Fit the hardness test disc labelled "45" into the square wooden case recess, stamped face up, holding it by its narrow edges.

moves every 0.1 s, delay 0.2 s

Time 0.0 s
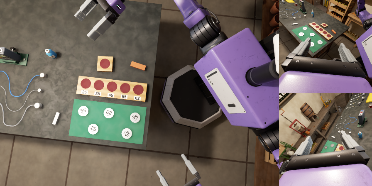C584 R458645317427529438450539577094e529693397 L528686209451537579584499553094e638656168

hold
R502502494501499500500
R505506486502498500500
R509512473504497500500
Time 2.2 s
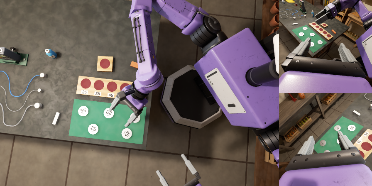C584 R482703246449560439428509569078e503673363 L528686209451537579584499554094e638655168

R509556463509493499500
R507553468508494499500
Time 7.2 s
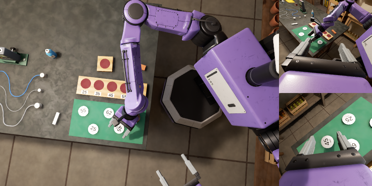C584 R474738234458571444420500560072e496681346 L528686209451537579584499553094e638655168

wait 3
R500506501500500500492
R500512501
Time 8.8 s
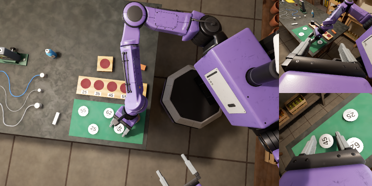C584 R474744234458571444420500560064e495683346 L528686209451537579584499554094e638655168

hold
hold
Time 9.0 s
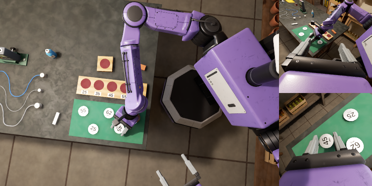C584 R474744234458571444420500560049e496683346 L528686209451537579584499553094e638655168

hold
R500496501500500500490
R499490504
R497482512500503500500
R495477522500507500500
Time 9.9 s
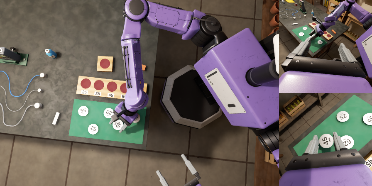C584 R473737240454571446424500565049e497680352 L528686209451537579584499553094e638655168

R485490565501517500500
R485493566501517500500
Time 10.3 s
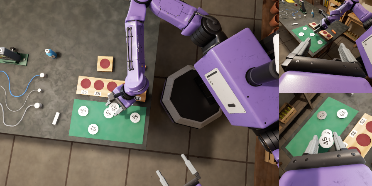C584 R468731261445571456438500578049e503680368 L528686209451537579585499553094e638656168

R485501567500518500500
R486504567501518500500
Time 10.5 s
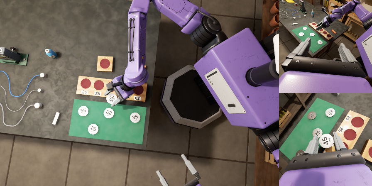C584 R466731272441571461446500584049e508682376 L528686209451537579584499553094e638656168

R486506566501518500500
R486509565501517500500
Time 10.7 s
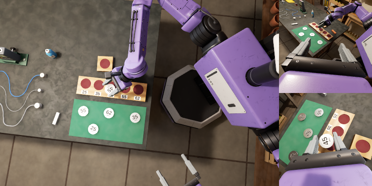C584 R463731284437571467454501589049e513686384 L528686209451537579584499553094e638656168

R488511558501515500500
R490514548501513500500
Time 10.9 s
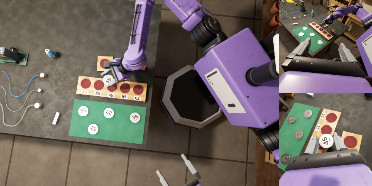C584 R461731295434571474464500593049e519690390 L528686209451537579584499553094e638656168

R493514535501509500500
R495514523
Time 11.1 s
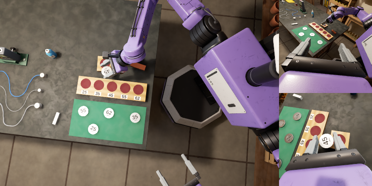C584 R459733305432571480472501596049e525695395 L528686209451537579584499553094e638656168

R498511513
R499508506500501500500
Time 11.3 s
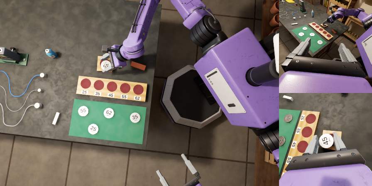C584 R457736313431571485479500598049e530698398 L528686209451537579584499553094e638655168

hold
hold
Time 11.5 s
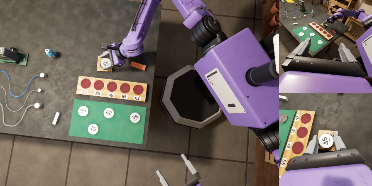C584 R457738315431571486480500598049e531699398 L528686209451537579584499553094e638655168

hold
hold
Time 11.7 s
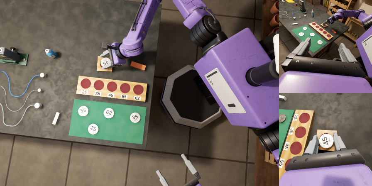C584 R457739316431571486480500598049e532699398 L528686209451537579584499554094e638655168

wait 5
R498501499
R495503498
R495504498
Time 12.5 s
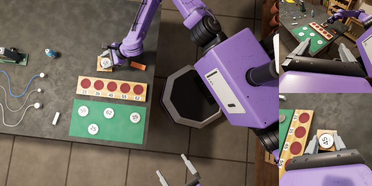C584 R457739315431571486481500598049e532699398 L528686209451537579584499553094e638655168

R497504498
R500503499
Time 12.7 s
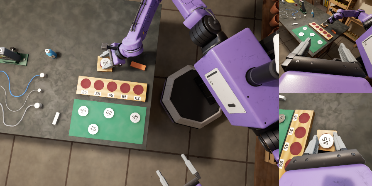C584 R456739315431571486481500598049e531699398 L528686209451537579584499554094e638655168

R501502500
hold
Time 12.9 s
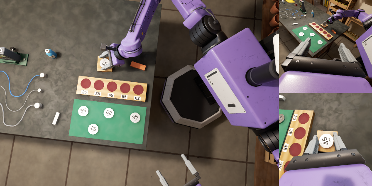C584 R455740315431571486481500598049e530698398 L528686209451537579584499554094e638655168

R500501500
hold
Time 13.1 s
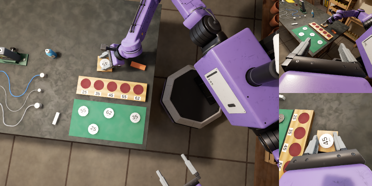C584 R455740315431571486480500598049e530698398 L528686209451537579584499554094e638655168

hold
hold
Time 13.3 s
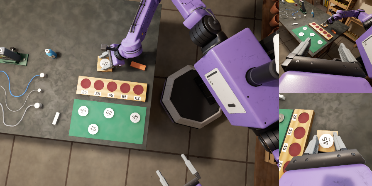C584 R455741315431571486480500598049e530698398 L528686209451537579584499554094e638655168

R500500500500500500513
hold
hold
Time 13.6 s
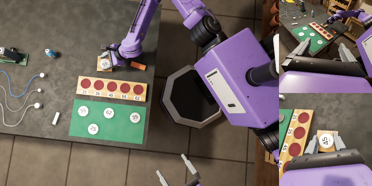C584 R455741315431571486481500598057e530698398 L528686209451537579584499554094e638655168

hold
R500497500500500500506
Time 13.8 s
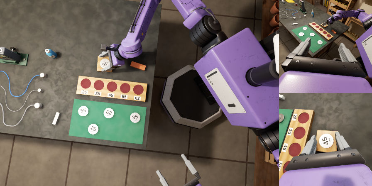C584 R455741315431571486481500598062e530698398 L528686209451537579584499554094e638655168

R501493501
R503484501500500500510
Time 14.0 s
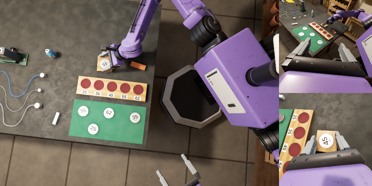C584 R455741315431571486480500598068e530698398 L528686209451537579584499554094e638655168

R508473502
R512463502500500500506
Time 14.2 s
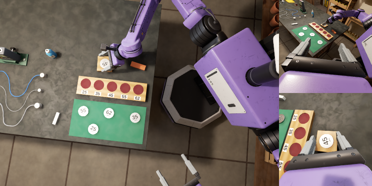C584 R455740315431571486481500598078e530698398 L528686209451537579584499554094e638655168

R516458503
R517461503
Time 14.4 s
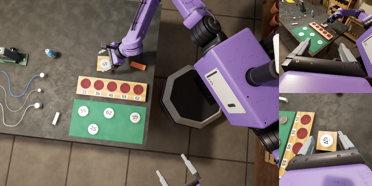C584 R457733315431571486481500598084e532699398 L528686209451537579584499553094e638655168

R516469503
R511479502
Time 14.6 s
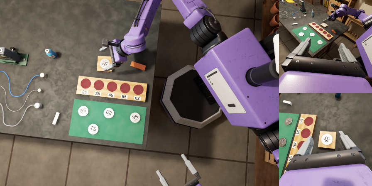C584 R460726316431571486480500598084e533700399 L528686209451537579584499553094e638655168

R506489501
hold
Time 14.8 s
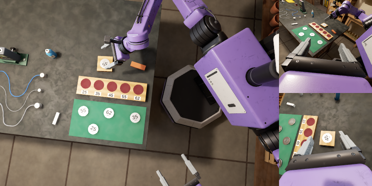C584 R462722316431571486480500598084e533700399 L528686209451537579584499553094e638655168

hold
hold
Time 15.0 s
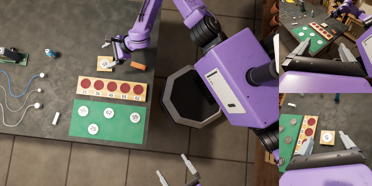C584 R463720316431571486481500598084e533700399 L528686209451537579584499553094e638655168

hold
hold
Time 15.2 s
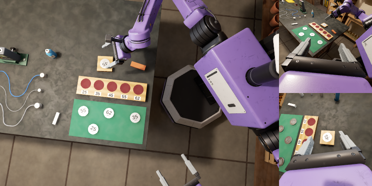C584 R463720316431571486481500598084e533700399 L528686209451537579584499553094e638655168

hold
hold
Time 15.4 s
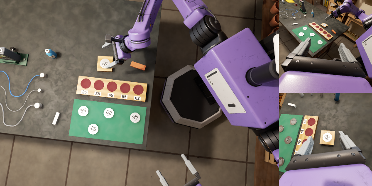C584 R463720316431571486481500598084e533700399 L528686209451537579584499553094e638655168

hold
hold
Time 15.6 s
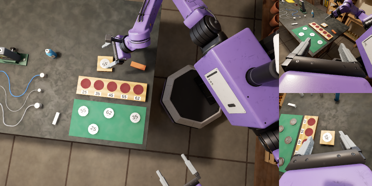C584 R463720316431571486481500598084e533700399 L528686209451537579584499553094e638655168

hold
hold
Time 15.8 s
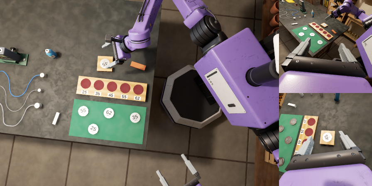C584 R463720316431571486481500598084e533700399 L528686209451537579584499553094e638655168

done
